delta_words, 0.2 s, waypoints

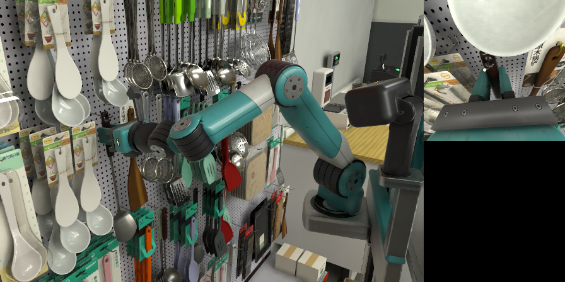R -253 326 889, -83 13 55, 55 0 83, 20. Camera 1717, 0 36 93, 100 0 0

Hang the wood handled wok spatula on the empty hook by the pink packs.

R left 5 away 3 tipaway 0 close 20
